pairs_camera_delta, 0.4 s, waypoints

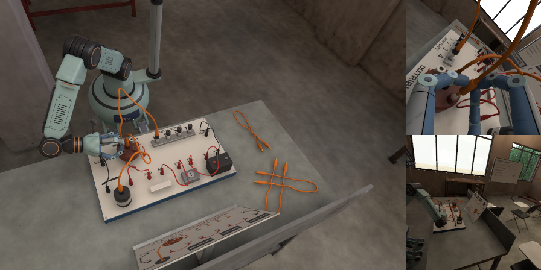R -308 36 1076, 90 0 43, 33 64 -69, 11, tips 0 -17 132, 10 9 131, -7 8 130. Base. Camera 1047, 10 -61 -79

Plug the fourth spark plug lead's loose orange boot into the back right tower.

position x=+0 y=+3 z=+4 rotation rx=-0.1 ry=-0.2 rz=+0.1 grip=-11 thumb thumb_x=+0 thumb_y=+11 thumb_z=-7 index index_x=-9 index_y=-8 index_z=-7 middle middle_x=+7 middle_y=-8 middle_z=-7
